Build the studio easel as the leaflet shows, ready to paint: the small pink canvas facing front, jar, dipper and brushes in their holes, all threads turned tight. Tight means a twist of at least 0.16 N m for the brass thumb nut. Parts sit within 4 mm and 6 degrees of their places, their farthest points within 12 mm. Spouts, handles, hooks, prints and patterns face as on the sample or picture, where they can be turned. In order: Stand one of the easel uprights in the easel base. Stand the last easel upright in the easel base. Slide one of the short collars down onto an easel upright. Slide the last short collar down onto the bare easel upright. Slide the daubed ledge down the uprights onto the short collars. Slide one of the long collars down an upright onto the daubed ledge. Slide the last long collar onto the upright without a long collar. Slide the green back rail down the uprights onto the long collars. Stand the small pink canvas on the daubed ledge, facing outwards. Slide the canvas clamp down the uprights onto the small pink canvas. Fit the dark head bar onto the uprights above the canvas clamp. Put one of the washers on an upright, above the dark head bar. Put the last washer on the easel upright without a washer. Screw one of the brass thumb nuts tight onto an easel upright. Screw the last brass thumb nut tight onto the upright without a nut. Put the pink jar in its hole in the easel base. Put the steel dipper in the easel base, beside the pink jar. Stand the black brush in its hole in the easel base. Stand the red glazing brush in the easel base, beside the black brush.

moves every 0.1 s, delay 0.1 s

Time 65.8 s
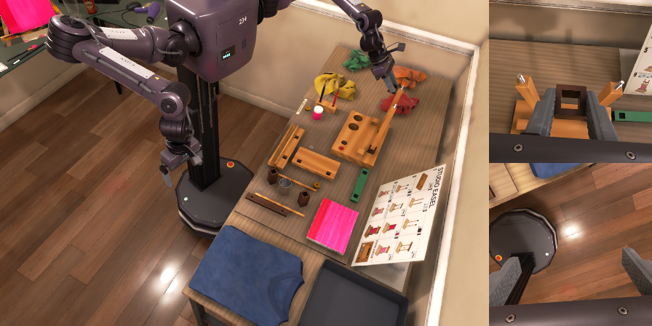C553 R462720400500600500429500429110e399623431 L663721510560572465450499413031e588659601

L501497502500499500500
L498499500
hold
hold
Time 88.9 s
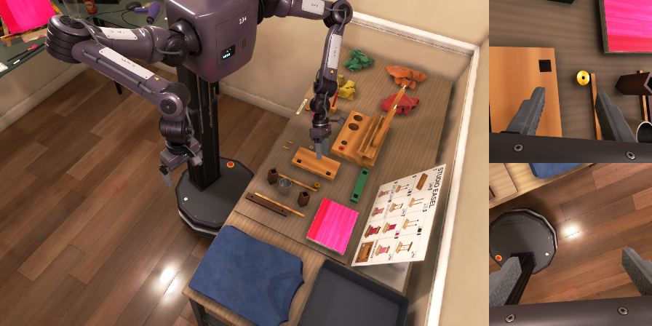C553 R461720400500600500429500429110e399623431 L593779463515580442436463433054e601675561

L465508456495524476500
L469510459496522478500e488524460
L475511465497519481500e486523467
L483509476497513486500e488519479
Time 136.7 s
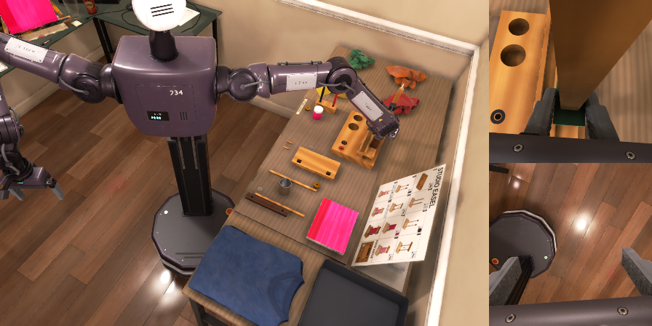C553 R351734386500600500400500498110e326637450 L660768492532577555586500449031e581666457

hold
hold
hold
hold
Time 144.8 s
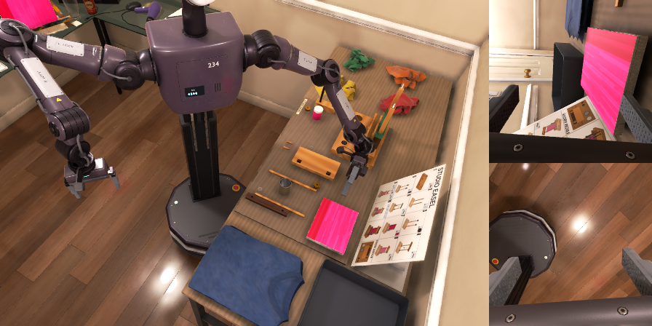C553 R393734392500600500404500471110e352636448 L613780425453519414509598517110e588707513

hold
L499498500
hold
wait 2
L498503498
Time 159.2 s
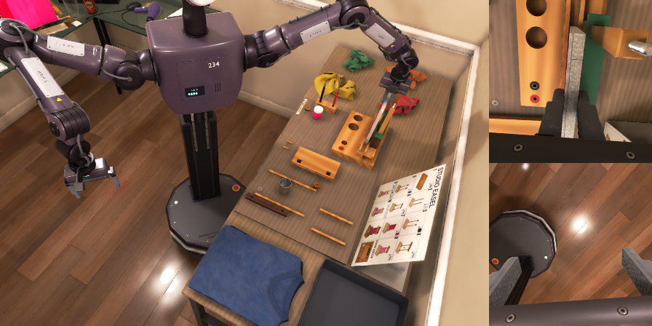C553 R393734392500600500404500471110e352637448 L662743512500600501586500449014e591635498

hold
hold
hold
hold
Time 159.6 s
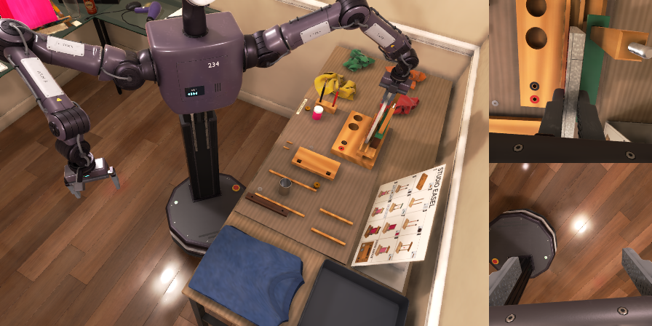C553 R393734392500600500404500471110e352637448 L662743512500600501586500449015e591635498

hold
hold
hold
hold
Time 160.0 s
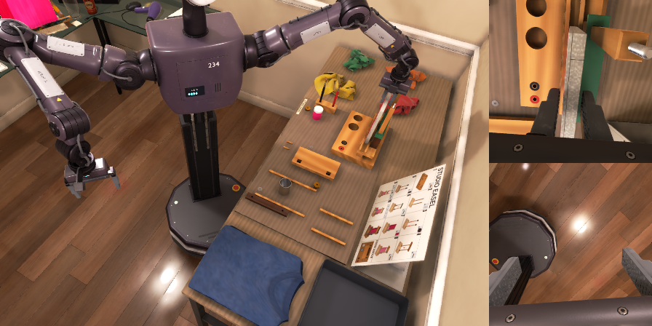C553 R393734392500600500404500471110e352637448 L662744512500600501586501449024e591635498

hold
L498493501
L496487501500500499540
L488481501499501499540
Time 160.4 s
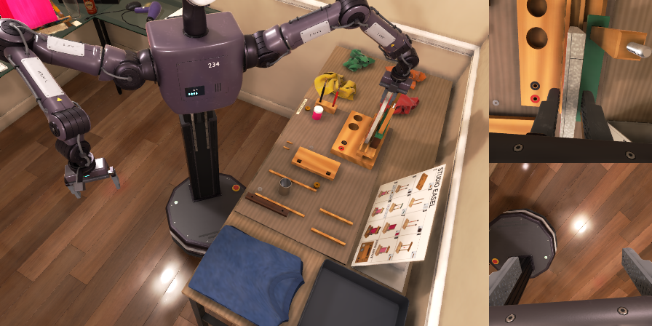C553 R393734392500600500404500471110e352637448 L662742512500600501586500449024e590635498

L478477500499503499540
L464479496499508499540
L455484493499512499540e476470479
L464492492499511499540
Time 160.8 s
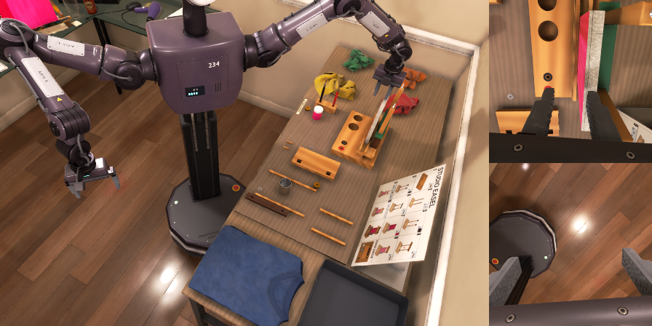C553 R393734392500600500404500471110e352637448 L650733511502600499581498442042e583624496

L478498493499508500540
L486502494500507500540
L487502495500507500537
L486501494499507500500
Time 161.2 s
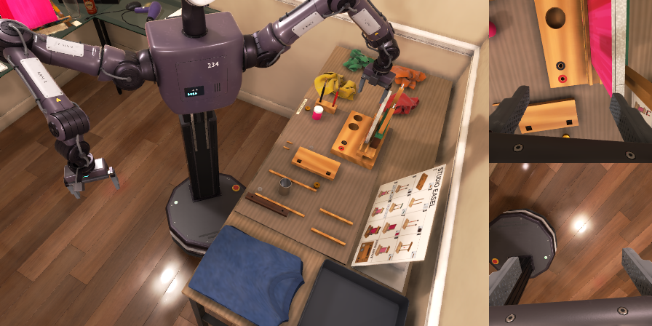C553 R393734392500600500404500471110e352637448 L640733508503600498573497432095e577617489

L486501494499506499500e492492503
L487501494499506498500e486486532
L478505488499512499500e481485552
L465512476499521498500e482491549
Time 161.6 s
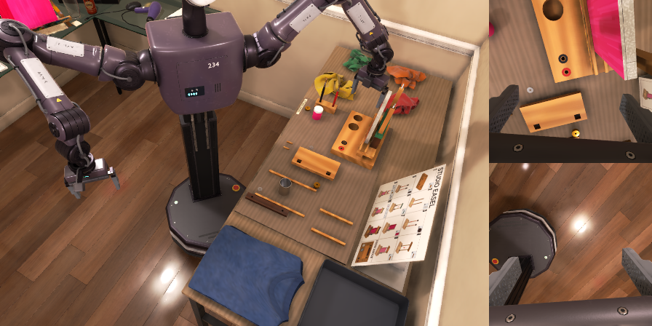C553 R393734391500600500404500471110e352636448 L634734505504600496565494424110e573613494

L461520467499527497500e490499537
L463527462500530497500e502509529
L468533461501531498500e514519525
L473536462501532498500e524524512
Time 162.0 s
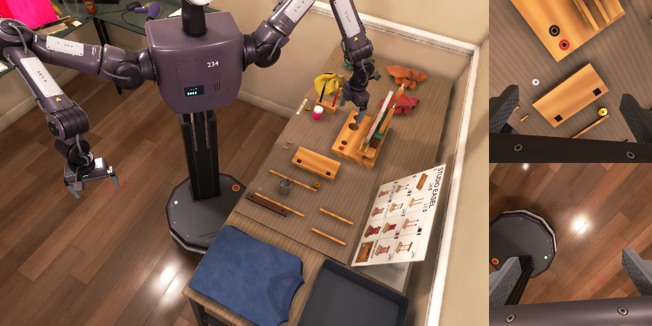C553 R392734392500600500404500471110e352637447 L617744490506600493528492404110e569612513

L476540466502532498500e530525493
L477544470503532499500
L478545475504531501500
L482543482504527502500
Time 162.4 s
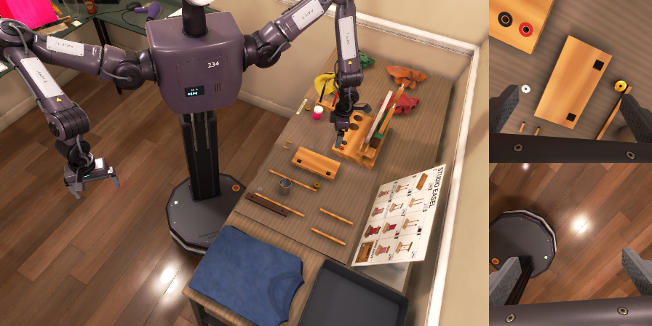C553 R393734392500600500404500471110e352637447 L606763476504600495479496402110e582624511

L487535490504520502500
L491524496503513501500
L495513500501507501500
L498504501
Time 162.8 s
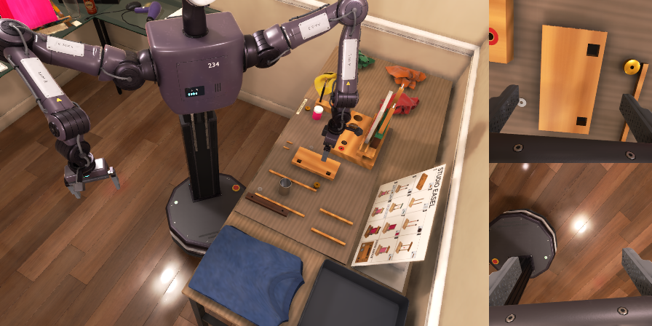C553 R393734392500600500404500471110e352636448 L601777471501600500453500412110e592639506

hold
hold
hold
hold
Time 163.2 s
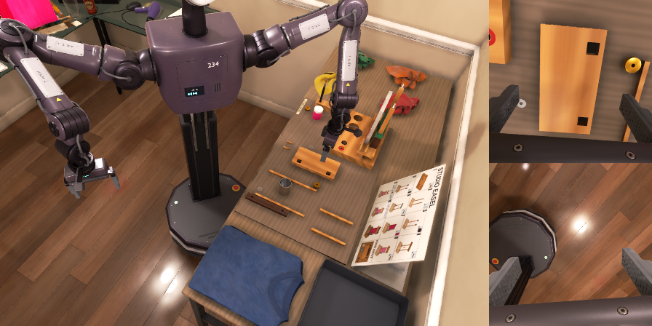C553 R393734392500600500404500471110e352636448 L601777472500600500452500412110e593640506

hold
L500500501
hold
L500500501
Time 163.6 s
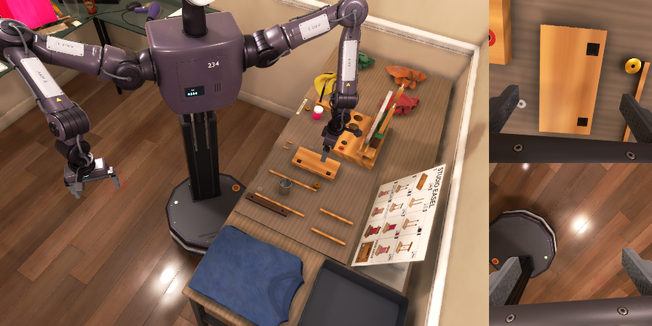C553 R393734392500600500404500471110e352636448 L601777472500600500452500412110e593640506

hold
hold
L499507501
L499517501
L499528502
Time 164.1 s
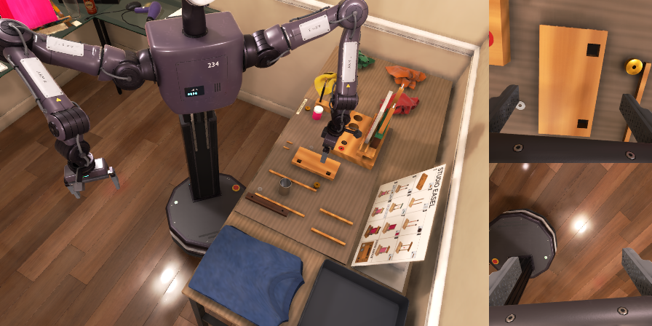C553 R393734392500600500404500471110e352636448 L601780471500600499452500412110e593642506

L499537502
L499538502
L499535501
L499528501
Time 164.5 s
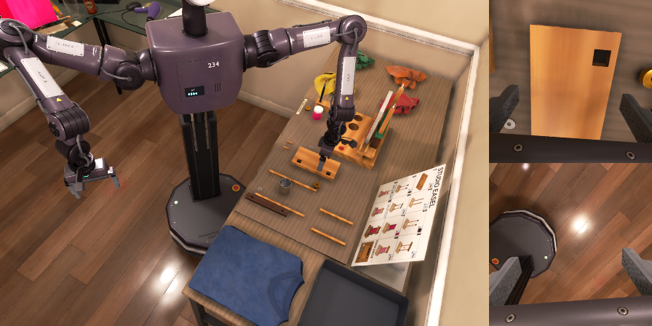C553 R393734392500600500404500471110e352636448 L601796472500600500452500412110e598658509

L499521501
L499513501
L500507500
L500503500
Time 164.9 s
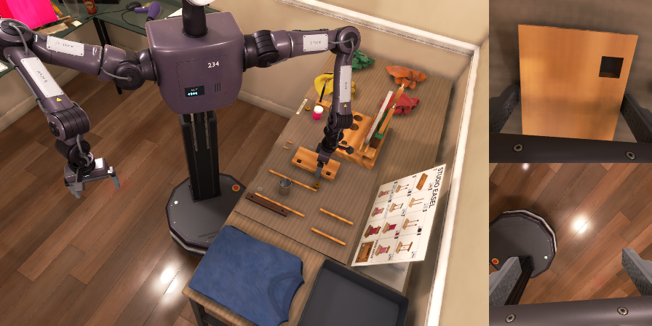C553 R393734392500600500404500471110e352636448 L601804472500600500452500412110e598672514

L499500500500500500500
hold
L500499501500500500460
L500499501500500500460
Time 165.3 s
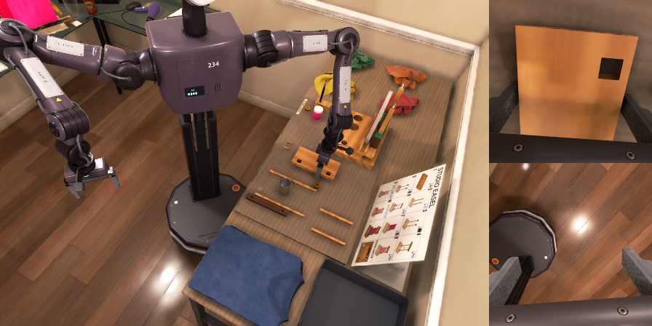C553 R393734392500600500404500471110e352636448 L601805472500600500452500412110e597673515

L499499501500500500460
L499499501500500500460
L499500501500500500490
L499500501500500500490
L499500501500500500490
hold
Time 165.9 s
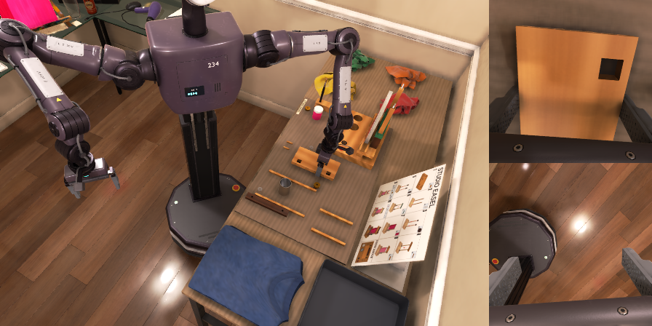C553 R393734392500600500404500471110e352636448 L601805472500600500452500412102e597673515

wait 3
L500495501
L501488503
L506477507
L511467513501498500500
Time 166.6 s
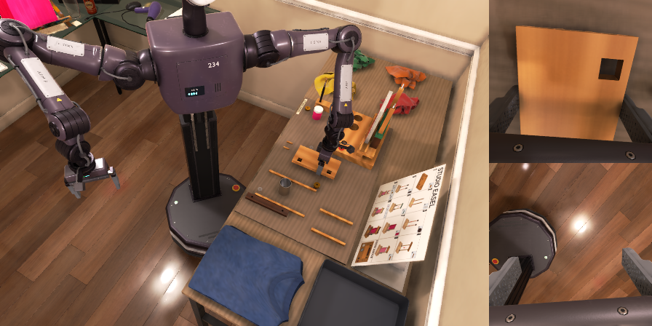C553 R393734392500600500404500471110e352636448 L601802473500600500452500412102e598670514

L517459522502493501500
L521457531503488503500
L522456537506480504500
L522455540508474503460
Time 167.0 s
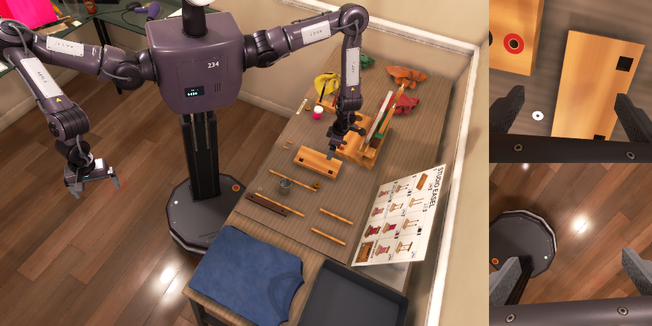C553 R393734392500600500404500471110e352636448 L610784483498600504465503406092e595647506

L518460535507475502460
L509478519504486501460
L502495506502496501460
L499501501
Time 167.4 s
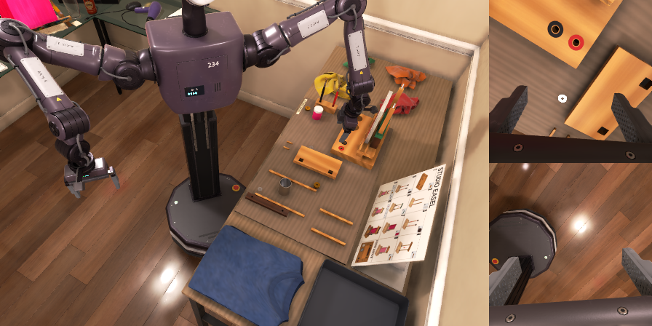C553 R393734392500600500404500471110e352636448 L617770494493599511493510401085e590634506

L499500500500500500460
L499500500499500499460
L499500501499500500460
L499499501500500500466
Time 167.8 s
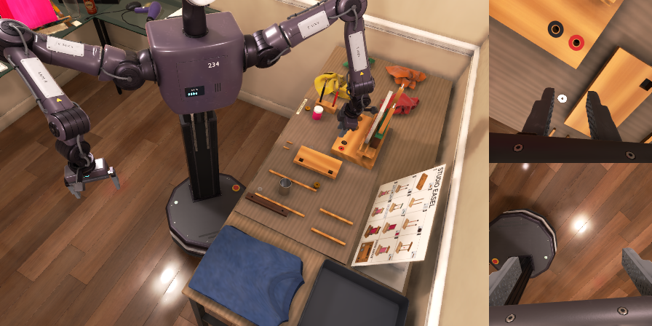C553 R393734392500600500404500471110e352636448 L617771494493599511493510401027e590635506

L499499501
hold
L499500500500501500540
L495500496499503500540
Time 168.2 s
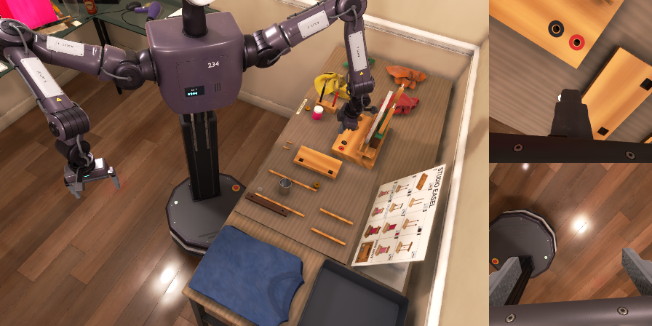C553 R393734392500600500404500471110e352636448 L617771494493599511493510401000e590635506

L490502490498507499540
L484505480496513498540
L479509471494518497540
L478510466494521497540
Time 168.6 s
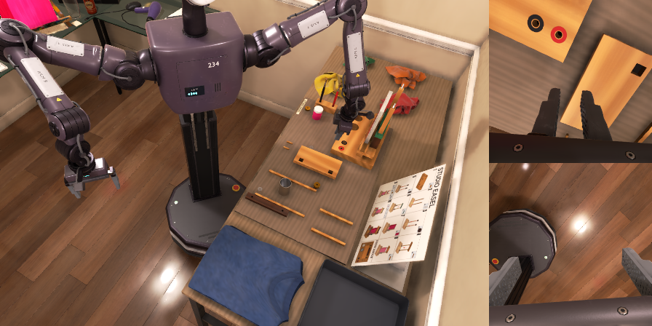C553 R393734392500600500404500471110e352636448 L611773487496600507478506403029e590635506

L480510467495520498540
L486508475496514498540
L492505485497508498540
L496501494499504499531
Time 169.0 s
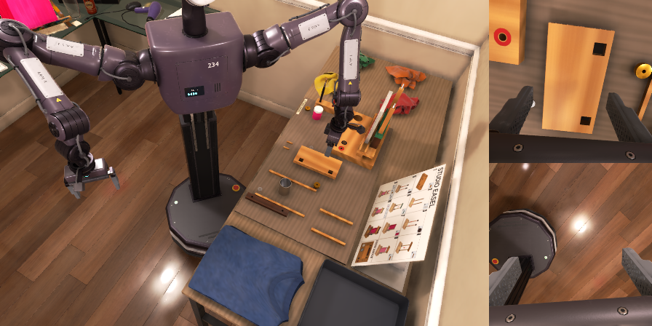C553 R393734392500600500404500471110e352636448 L604777475500600501455501411087e592638504

hold
hold
L499500500
hold
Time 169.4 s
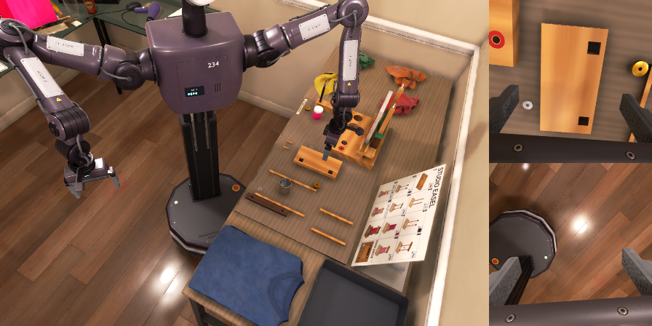C553 R393734392500600500404500471110e352636448 L603777474501600500453501412110e592639504

L500501501
L500507501
L499516501
L499528501499500501500
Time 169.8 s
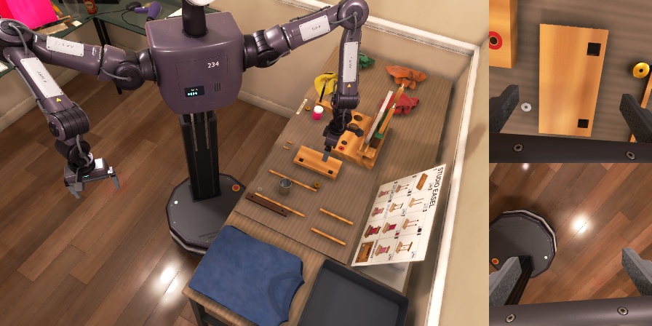C553 R393734392500600500404500471110e352636448 L603780473501600500453501412110e593641504

L500536501
L500538501
L500535500
L499528501
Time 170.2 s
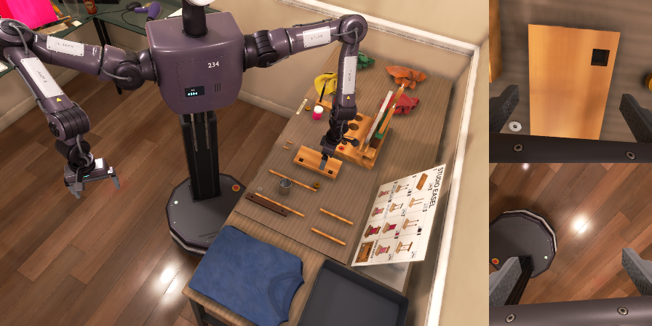C553 R393734392500600500404500471110e352636448 L603796473499600500453500412110e597657508

L499522501
L499514501
L499507501
L499502500
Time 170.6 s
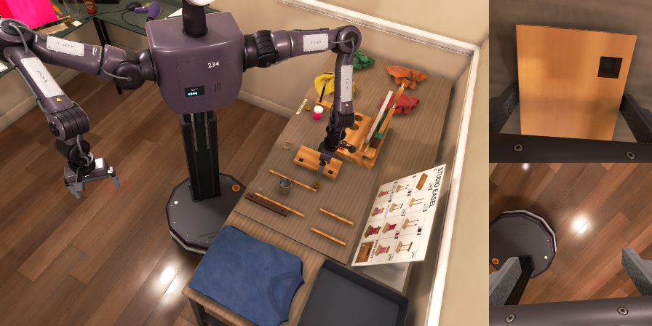C553 R393734392500600500404500471110e352636448 L603804474500600500453500412110e598671514

L499500500
hold
L500499501500500500460
L500499501500500500460
L499499500500500500460
hold
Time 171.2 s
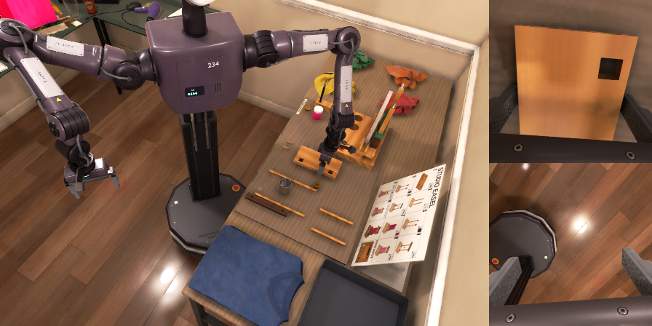C553 R393734392500600500404500471110e352636448 L603805473500600500453500412110e598672514

L499499501500500500460
L499499501500500500490
L499499501500500500490
L499499501500500500490
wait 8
L499494501
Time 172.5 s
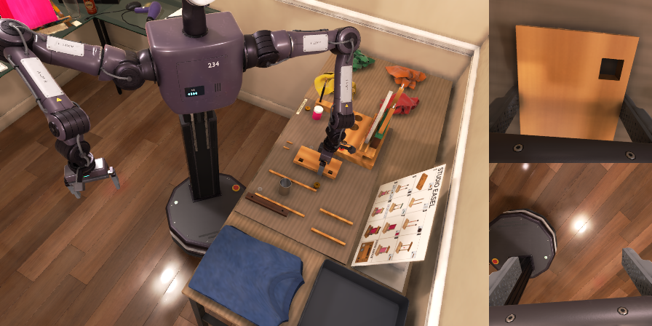C553 R393734392500600500404500471110e352636448 L603805473500600500453500412102e598672514

L499488501
L500475501
L500462502500499500500
L501451504500498500500
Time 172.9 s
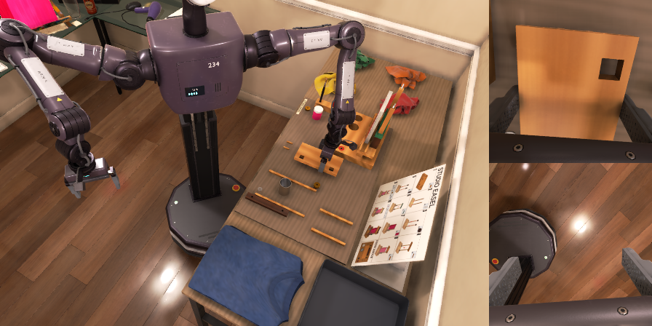C553 R393734392500600500404500471110e352636448 L603797474500600500453500412102e598664511

L503444508500496500500e485436480
L506442512500493500500e477438488
L509442516500490500500e472445498
L512443520500486501500e468451505
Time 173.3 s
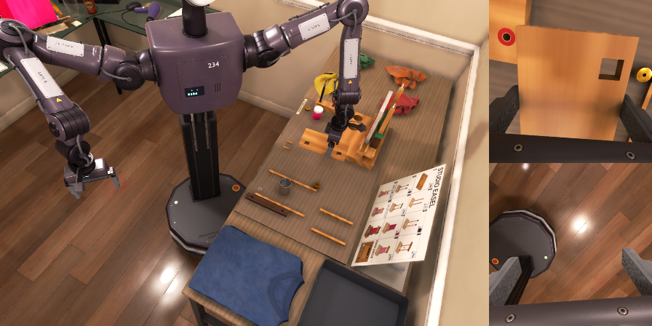C553 R393734392500600500404500471110e352636448 L605773477501600500461500408102e591637503

L515445523500483501500
L518449526500480500500e468469517
L522451529500479500500e471482533
L525455532500477500500e476495544
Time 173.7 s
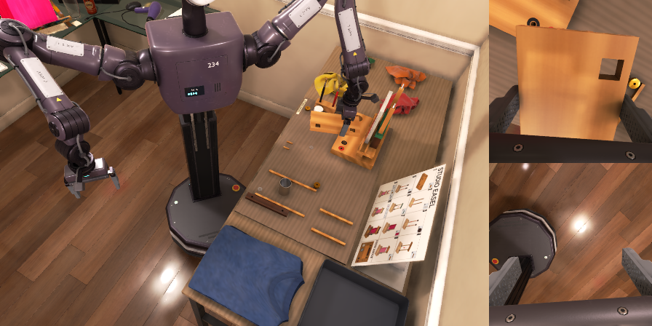C553 R393734392500600500404500471110e352636448 L613750487500600499488499401102e577618509

L527458535500474500500e481502540
L530462536501472501500e488504527
L533466536501471501500
L537470535500470500500
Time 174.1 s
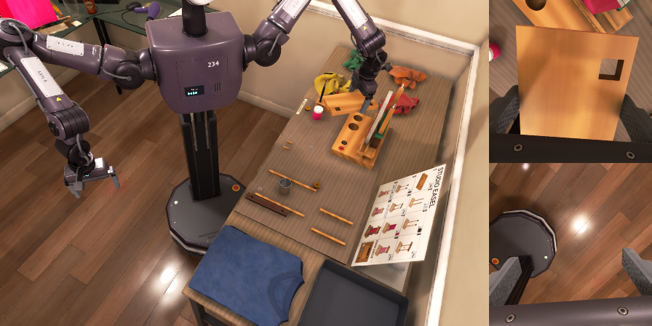C553 R393734392500600500404500471110e352636447 L627732502499600499529499404102e568617526

L541474534500469500500
L546480531500469500500
L549487525501470500500
L548494517501475500500
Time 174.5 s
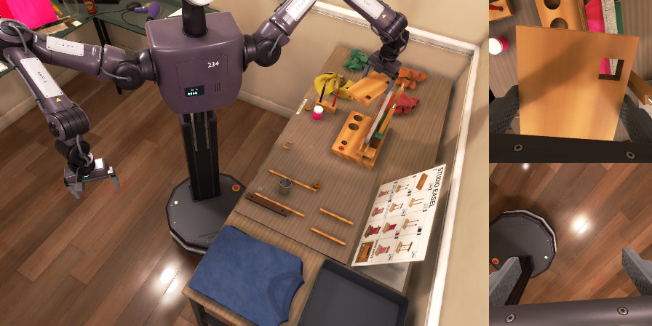C553 R393734392500600500404500471110e352637447 L647722515499600499570500428102e572621526

L544499508500481499500
L532501502500488499500
L519501499500494499500
L508500499
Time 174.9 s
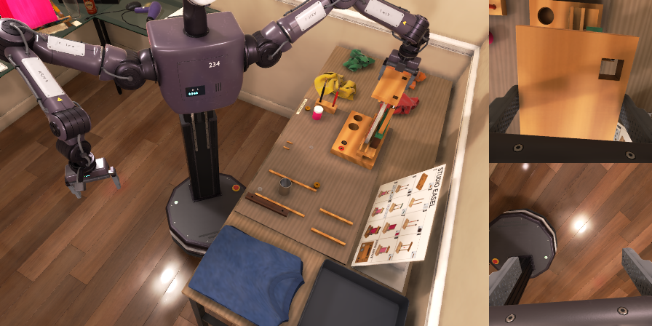C553 R393734392500600500404500471110e352636447 L664722517499600499586501449102e585631518

hold
L498497501
hold
hold
